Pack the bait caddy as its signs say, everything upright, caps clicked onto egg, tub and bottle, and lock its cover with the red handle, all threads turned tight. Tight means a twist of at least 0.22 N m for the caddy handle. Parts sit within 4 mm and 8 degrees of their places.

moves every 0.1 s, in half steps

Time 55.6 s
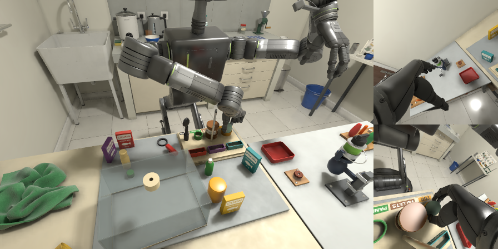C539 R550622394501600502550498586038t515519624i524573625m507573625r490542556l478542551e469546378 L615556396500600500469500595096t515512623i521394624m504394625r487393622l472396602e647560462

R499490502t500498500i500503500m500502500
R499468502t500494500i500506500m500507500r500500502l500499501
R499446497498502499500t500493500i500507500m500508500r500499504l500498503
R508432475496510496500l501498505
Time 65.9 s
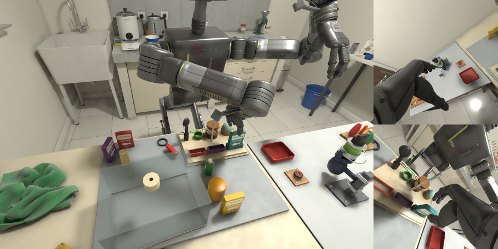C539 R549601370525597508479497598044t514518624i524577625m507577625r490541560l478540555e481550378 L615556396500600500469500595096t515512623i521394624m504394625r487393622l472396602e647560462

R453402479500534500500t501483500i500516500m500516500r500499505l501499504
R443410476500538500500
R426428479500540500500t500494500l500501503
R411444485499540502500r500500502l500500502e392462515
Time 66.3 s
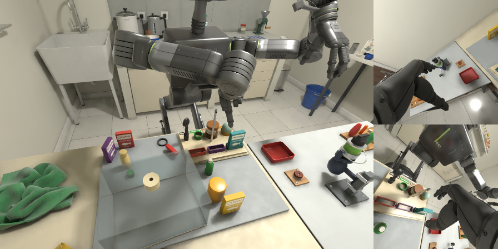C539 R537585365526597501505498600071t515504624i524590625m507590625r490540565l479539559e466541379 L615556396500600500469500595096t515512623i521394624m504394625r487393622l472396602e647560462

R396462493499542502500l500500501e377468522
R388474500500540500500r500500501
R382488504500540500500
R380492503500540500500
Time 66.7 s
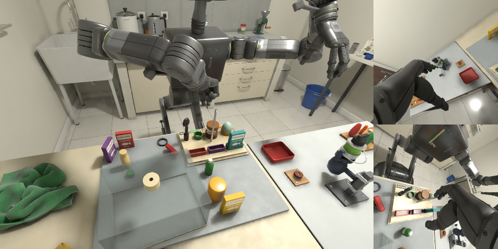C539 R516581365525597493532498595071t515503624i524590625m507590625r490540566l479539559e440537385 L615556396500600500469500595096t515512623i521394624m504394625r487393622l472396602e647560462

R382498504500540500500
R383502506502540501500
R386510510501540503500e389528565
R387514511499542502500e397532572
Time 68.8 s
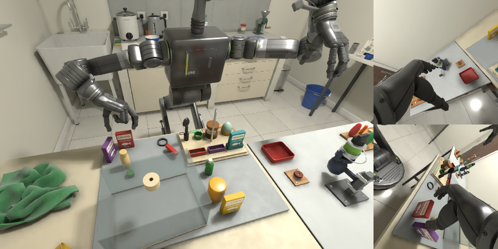C539 R446609375506597476597500523071t515503624i524590625m507590625r490540566l479539559e385583441 L615556396500600500469500595096t515512623i521394624m504394625r487393622l472396602e647560462

hold
R503498499
R504498500
hold
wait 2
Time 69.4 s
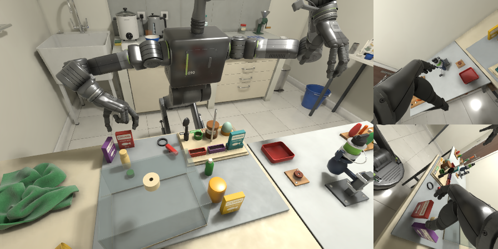C539 R446609375506597476597500523071t515503624i524590625m507590625r490540566l479539559e385583441 L615556396500600500469500595096t515512623i521394624m504394625r487393622l472396602e647560462

R500506500
R500516500503500499500
R500524500
R503526499t500502500i500499500m500499500
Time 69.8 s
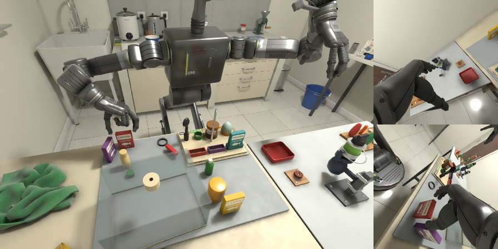C539 R446613375506597477597499523071t515503624i524590625m507590625r490540566l479539559e385583442 L615556396500600500469500595096t515512623i521394624m504394625r487393622l472396602e647560462

R503526499t500505500i500497500m500498500r500500499
R502522501t500502500r500501500
R499514502t500505500i500494500m500495500
R499508502t500505500i500494500m500495500
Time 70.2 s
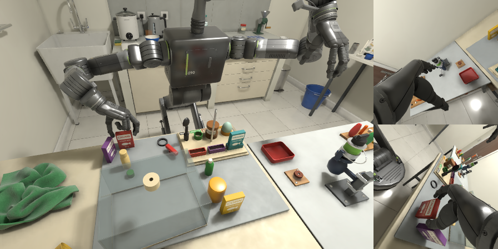C539 R446617375506597477597499523063t515508624i524585625m507586625r490541566l479539559e385583442 L615556396500600500469500595096t515512623i521394624m504394625r487393622l472396602e647560462

Ri500495500m500495500
R502500501t500504500i500495500m500495500r500499500
Rt500504500i500495500m500495500
Rt500499500i500500501m500495500
Rt500503500i500499500m500499500
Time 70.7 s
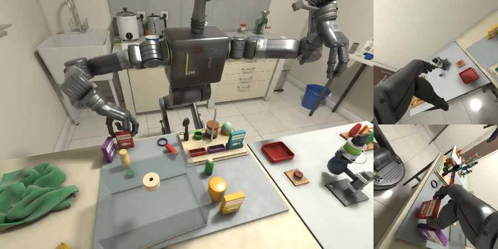C539 R446617375506597477597499523055t515510624i524581626m507581625r490540566l479539559e385583443 L615556396500600500469500595096t515512623i521394624m504394625r487393622l472396602e647560462

Rt500510499i499496499m500497499r500501498l500500499
Rt501518499i499492499m500494499r500500497l501500497
Rt501519498i499492499m499492498
Rt501519498i500490499m499491498r500500497l501501497
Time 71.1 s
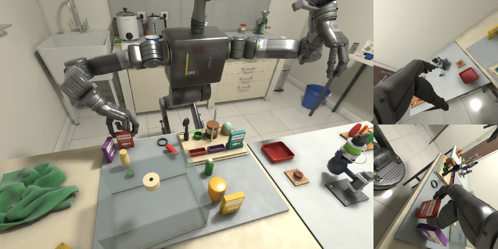C539 R446617375506597477597499523053t515513624i523580625m506581625r490540563l479539557e385583443 L615556396500600500469500595096t515512623i521394624m504394625r487393622l472396602e647560462

Rm500490498r500500497l501501497
Rr500500497
R511484496i499490499r500500497l500500498
R527460491503502504500
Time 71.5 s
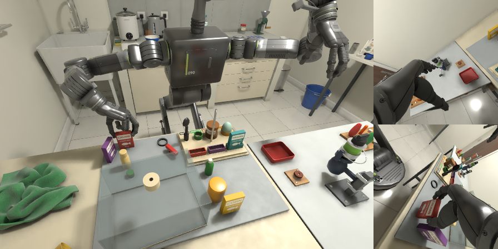C539 R446617375506597477597499523052t515512625i524580625m507580625r491540560l479540554e385583442 L615556396500600500469500595096t515512623i521394624m504394625r487393622l472396602e647560462

R553442479506504505500r500501497l500500498
R581442467507506508500
R603454460508504506500
R614468461508502502500r499501499l500501499
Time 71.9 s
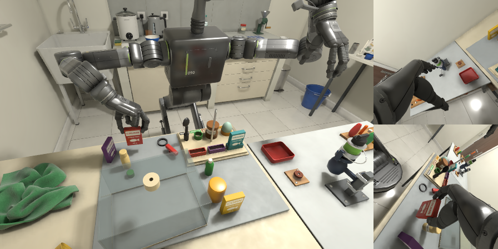C539 R460606369501598482598503520052t515512625i524579625m507580625r491541557l479540552e388568427 L615556396500600500469500595096t515512623i521394624m504394625r487393622l472396602e647560462

R617480467511500496500
R619488472513498493500
R621490477512496490500r500501499l500501499
R621492477513496487500
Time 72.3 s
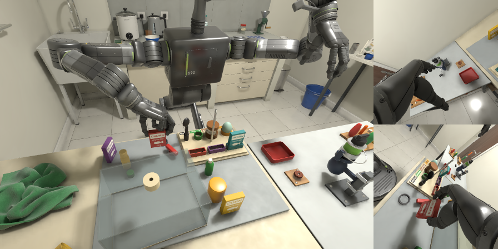C539 R484604363504599490598498522052t515512625i524579625m507580625r490542557l478541551e400554408 L615556396500600500469500595096t515512623i521394624m504394625r487393622l472396602e647560462

R620496479517496484500
R614502481522496482500
R604506485523496480500
R588508486521496481500
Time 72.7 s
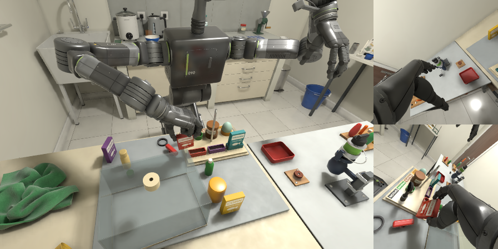C539 R507604359515599505596484523052t515512625i524579625m507580625r490542556l478542551e416551393 L615556396500600500469500595096t515512623i521394624m504394625r487393622l472396602e647560462

R558508491514498485500
R526502497
hold
R499496502
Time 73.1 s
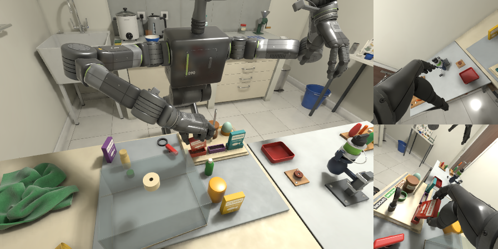C539 R515605358521597511595477523052t515512625i524579625m507580625r490542556l478542551e421553388 L615556396500600500469500595096t515512623i521394624m504394625r487393622l472396602e647560462

hold
hold
R497504501
R497508501
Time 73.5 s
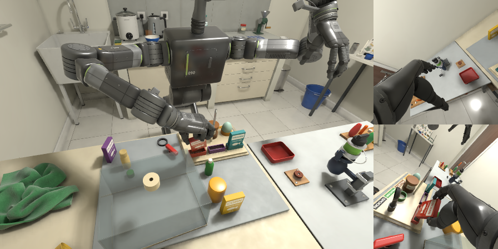C539 R515605358521597511595477523052t515512625i524579625m507580625r490542556l478542551e421553388 L615556396500600500469500595096t515512623i521394624m504394625r487393622l472396602e647560462

R495510502499500497500
R496508500
R496504496
R497502492
